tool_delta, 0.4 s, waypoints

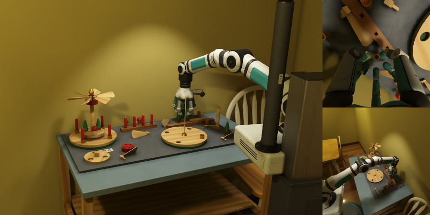R 140 698 1940, 0 100 0, -94 0 -35, 36, tips 0 -26 147, 25 -8 147, 15 21 147, -16 21 146, -25 -8 147. Base. Camera 772, 1 33 95, 100 -2 0

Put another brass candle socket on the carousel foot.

R500500510500500500493t500505500i495502500m497496500r503497500l505501500 B500500500
